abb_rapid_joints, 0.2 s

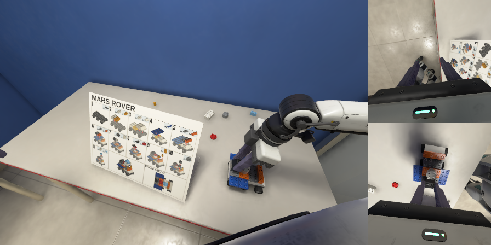R joints 89 81 -103 136 -100 68 -5, 327 -263 103, 11 18 -98, -87 49 0, 31. L joints 114 71 -89 116 -71 108 -72, 360 330 308, 0 0 -100, 87 -50 0, 70. Torso joints 394. Base. Head -15 47. Camera 147 -20 563, 66 -18 -73, -26 -97 0
T_ROB_R: MoveAbsJ [88.5,80.7,-103.4,135.8,-100.0,67.7,-4.6], vmax, fine, tool0;
T_ROB_R: g_MoveTo 30.6;
T_ROB_L: MoveAbsJ [114.3,71.4,-88.6,116.5,-71.4,108.0,-71.7], vmax, fine, tool0;
T_ROB_L: g_MoveTo 69.8;
Set_torso [394.2];
Set_base [0.0,0.0,0.0];
Set_head [-15.0,47.0];

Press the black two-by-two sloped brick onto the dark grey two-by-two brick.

T_ROB_R: MoveAbsJ [88.4,80.4,-103.5,135.7,-100.3,67.8,-4.5], vmax, fine, tool0;
T_ROB_R: g_MoveTo 41.0;
Set_head [-14.9,47.0];
